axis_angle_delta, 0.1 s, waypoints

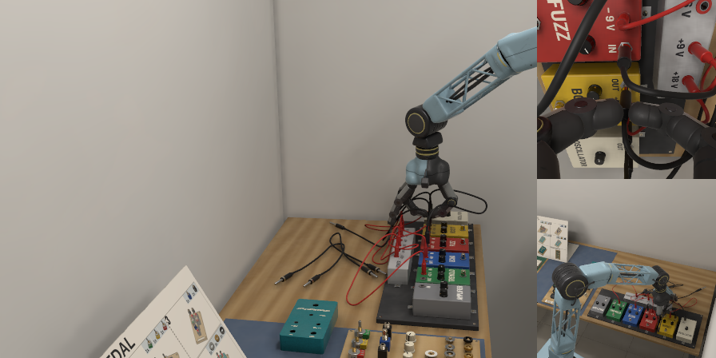R 595 -277 101, 0 -13 -99, 100 8 -1, 4, tips 0 -15 159, 30 95 176, 0 12 160, -30 95 176. Base. Camera 241 1500 722, 41 -87 -27, -91 -41 -5

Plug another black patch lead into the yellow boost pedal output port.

position: 0.0 0.0 -1.2; rotation: 0.93 -0.36 0.00 4.4; gripper: 0.0; thumb: 0.0 2.5 -1.8; index: 0.0 -0.1 0.0; middle: 0.0 -3.5 -2.8; ring: 0.0 0.2 0.0
base: 0.0 0.0 0.0
